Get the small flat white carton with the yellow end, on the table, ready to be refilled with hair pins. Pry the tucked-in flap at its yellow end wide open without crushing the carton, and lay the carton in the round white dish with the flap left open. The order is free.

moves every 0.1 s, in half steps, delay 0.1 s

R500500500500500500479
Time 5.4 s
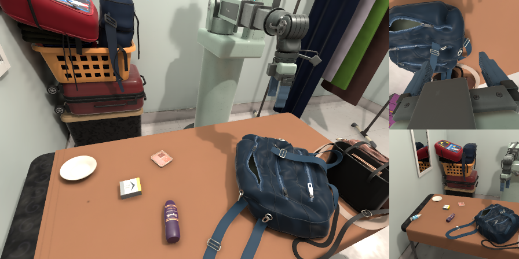C536 R580576403509599490510509599094e571520433

R491504496
R475510489501498502500
R456516480500494504500
R439522471500492507500
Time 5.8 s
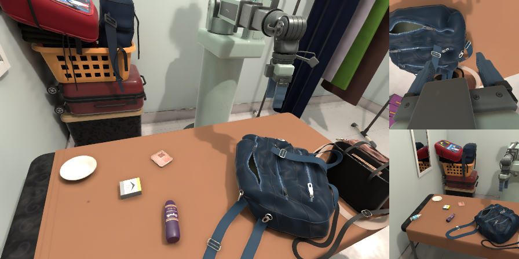C536 R577578401508599490509509599079e569520432

R424528466501492509500
R411534460502490511500
R407534457502490511500
R406536455502490511500
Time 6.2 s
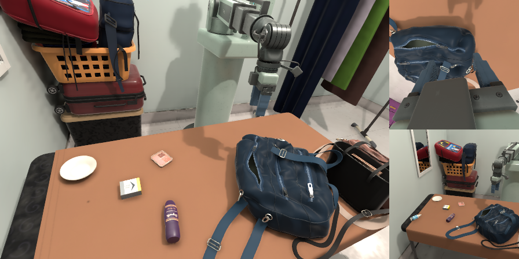C536 R560584393502600491501509600073e559525425

R407534457502490511500
R405536456502488511500
R405534456500488512500
R405536456499490510500
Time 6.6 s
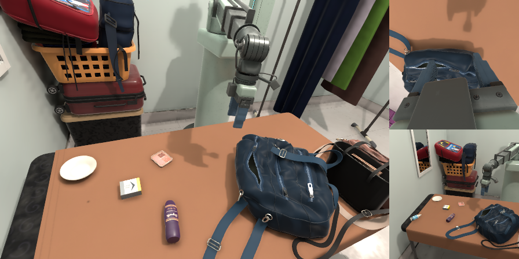C536 R541591384496600492493508599073e545531415

R405534456499490510500
R405534456502490511500
R405536456502490511500
R407536457502490511500
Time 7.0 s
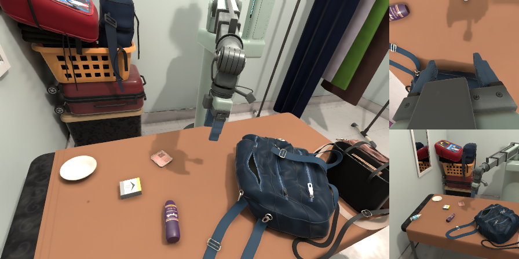C536 R521598375490599492485507599073e531538406

R405534456500490512500
R407534457500490512500
R405536456502488511500
R408534454502488511500
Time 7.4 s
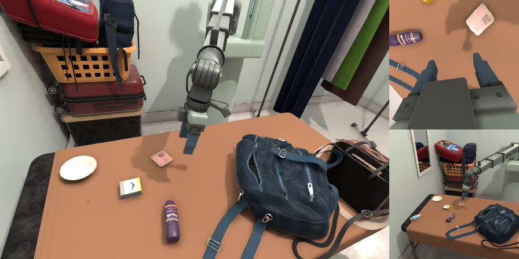C536 R502606366483598491478505597073e517545397

R406534455502490511500
R407536457501490509500
R408540459501490509500
R408542459501492509500
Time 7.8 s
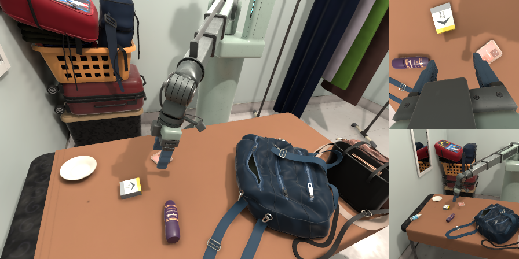C536 R483613357477597491470502595073e503552387

R419542462501494509500
R432544468500494507500
R455540478
R470532485
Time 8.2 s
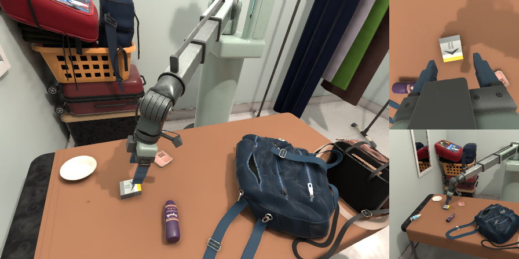C536 R467623349473596490465500594073e490561379

R483520491
hold
hold
hold
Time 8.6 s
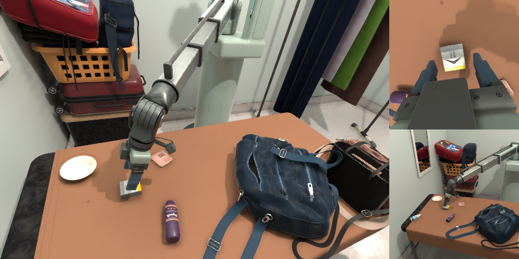C536 R464626348472596490465500594073e487566377

R498514497
R493532492500500500497
R489546490
R488550491
R490544494
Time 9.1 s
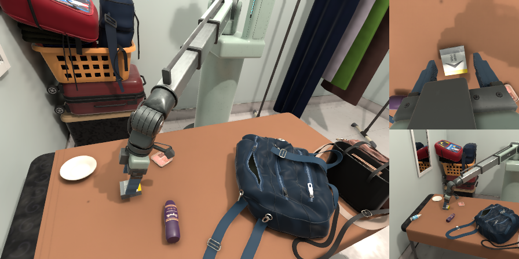C536 R463632347472596490465500594073e486571376

R494534497
R497518499
R499506498500500500496
hold
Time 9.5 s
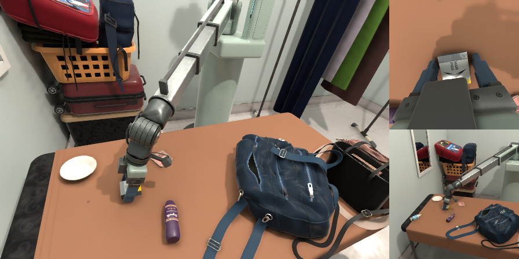C536 R461639346472596490465500594070e484577375

R500498500500500500497
hold
R500500500500500500497
hold
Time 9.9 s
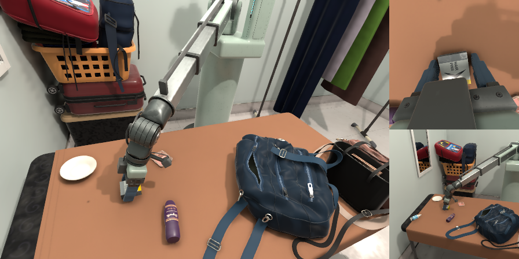C536 R461639346472596490465500594066e484577375

R500500500500500500497
hold
R500500500500500500497
hold
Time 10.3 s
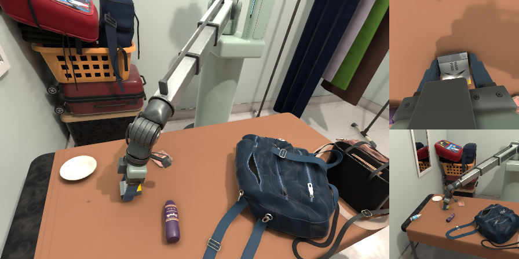C536 R461639346472596490465500594060e484577375

R500500500500500500497
hold
R500500500500500500497
hold
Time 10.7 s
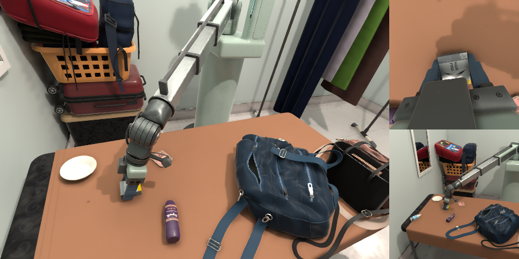C536 R461639346472596490465500594054e484577375

hold
hold
R500498500498500504500
R499498498497500506500
R496500498499500505500
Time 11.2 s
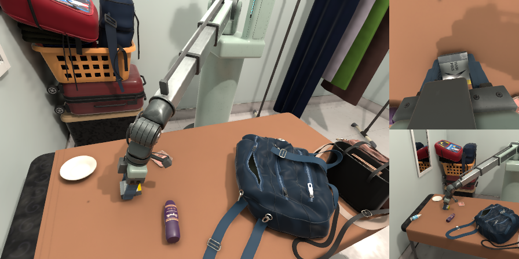C536 R461639346471595489465500594052e484577375

R494502497
R491500496
R489498497
R486498496499500503500
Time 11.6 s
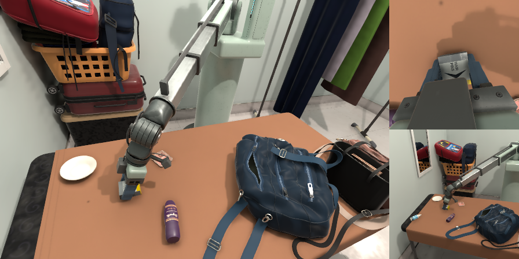C536 R460638345469595489465500594052e485578375

R484498496
R483498494499500505500
R482498492497500506500
R482498492496500509500
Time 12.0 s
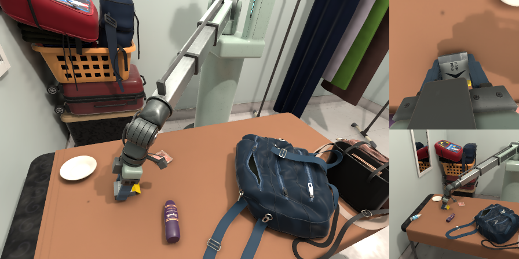C536 R456638344467594488465500594052e483577374

R480496493495500515500
R483494494493500523500
R488490495489500529500
R491488496488500535500
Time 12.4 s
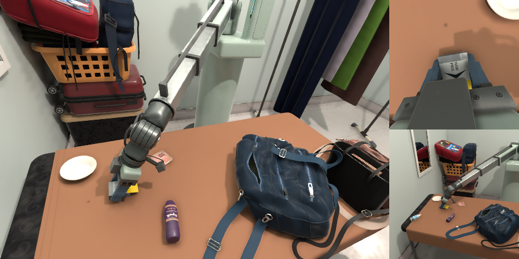C536 R453637342456588484465500594052e484579374

R492488498486500536500
R495490499486500536500
R497488499487500538500
R497488499487500538500
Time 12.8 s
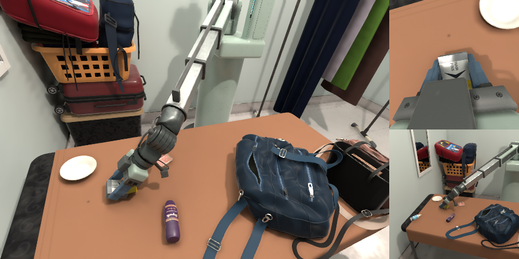C536 R451634342435572476465500594052e493584378

R497490499486500536500
R499490498487500533500
R499492498489500529500
R497496499494500517500
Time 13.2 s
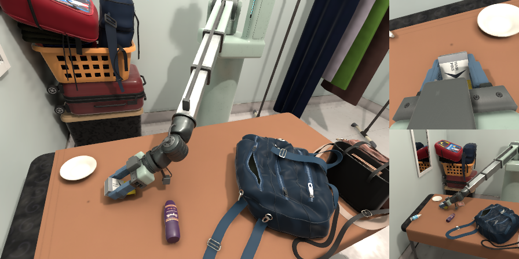C536 R451632342420552470465500594052e502593381

R497498499496500509500
hold
hold
R500500500
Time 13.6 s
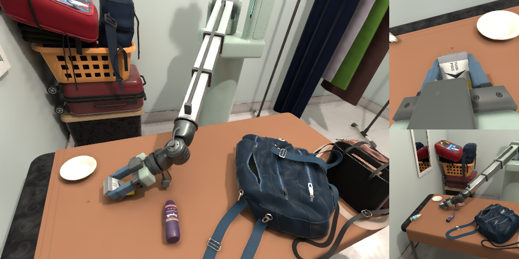C536 R451632342417546469465500594052e504597382

hold
R500498500
R497488502501500495500
R491474505505500488500
R486458508508500482500
R479452512509500476500
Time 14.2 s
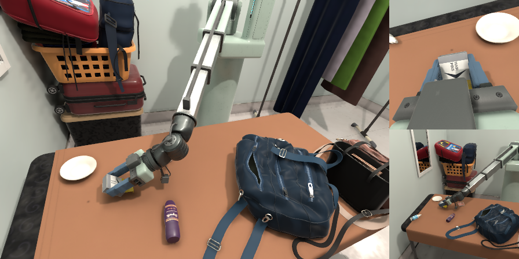C536 R449628342419551470465500594052e502592382

R466460520511500471500
R452470526511500468500
R441488530511500468500
R434502534513500467500
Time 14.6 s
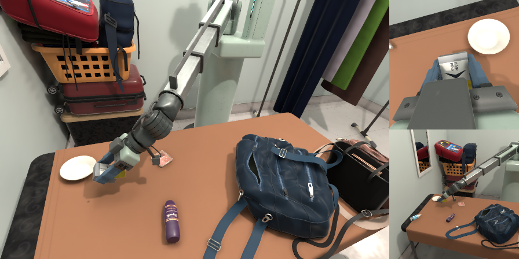C536 R442621347432568475465500594052e490576384

R428508535512500465500
R427510538512500465500
R429512537513500467500
R431514536513500467500
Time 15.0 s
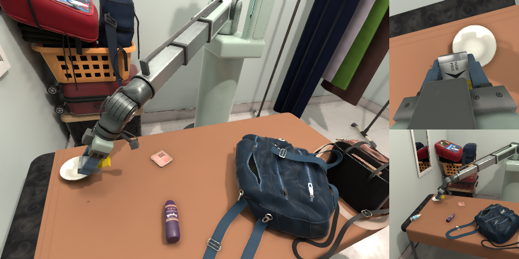C536 R427623354450585481465500594052e468569387

R438522532511500471500
R451528527507500477500
R467530519505500485500
R479526512505500492500
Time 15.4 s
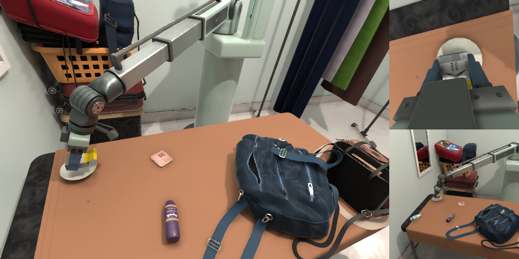C536 R415627360468594487465501594052e447567388

R491518505
hold
hold
hold
R503510501
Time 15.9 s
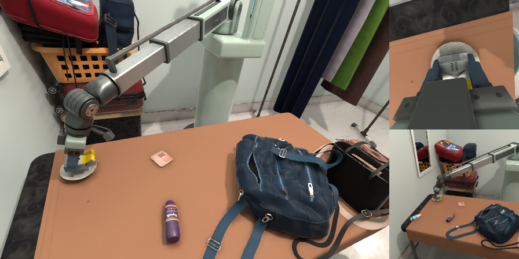C536 R413630361469595489465500594052e443570389

R504520500
R504524500499500503500
R503518498
R502512499
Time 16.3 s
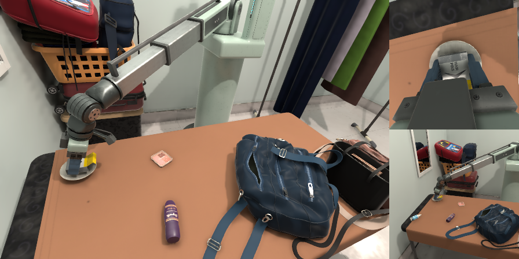C536 R414634361468594489465499594052e444573389

R500506500500500500512
R500502500
hold
hold
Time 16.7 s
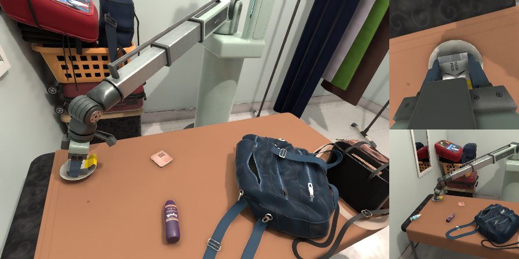C536 R414635361468594489465499594055e444574389

hold
hold
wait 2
R503482501
R506464503500500500530
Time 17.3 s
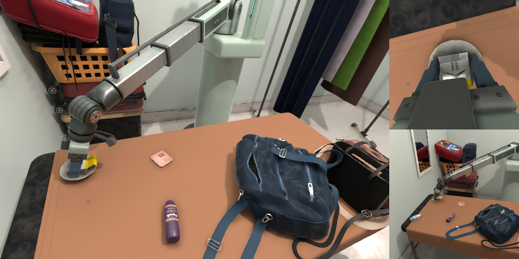C536 R414635361468594489465499594064e444574389

R520444507497500506500
R532434511495500515500
R543434514493500523500
R542448517491500524500
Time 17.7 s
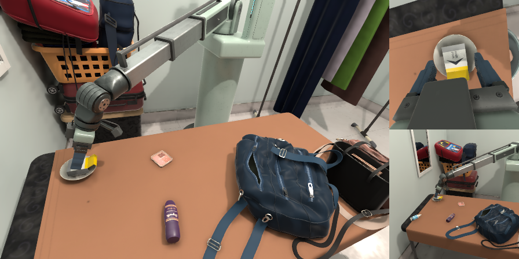C536 R419623363462592486465499594082e450566391

R536462514493500520500
R526472508495500515500
R511488503
hold
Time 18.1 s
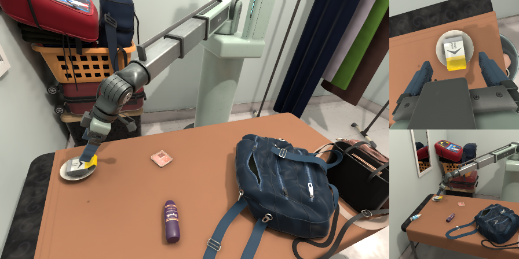C536 R426615365451585482465499594094e464561397

hold
hold
hold
hold
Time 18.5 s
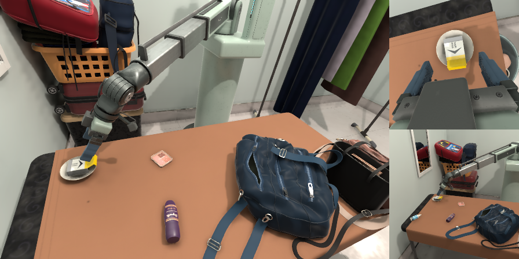C536 R426615365451585482465499594094e465561398

hold
hold
hold
hold
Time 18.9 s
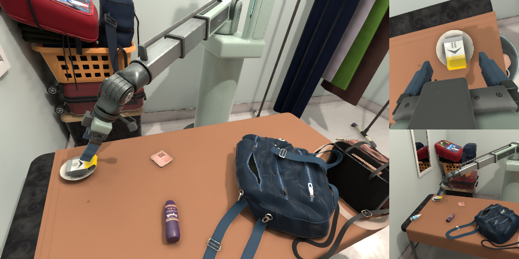C536 R426615365451585482465499594094e465561397

done
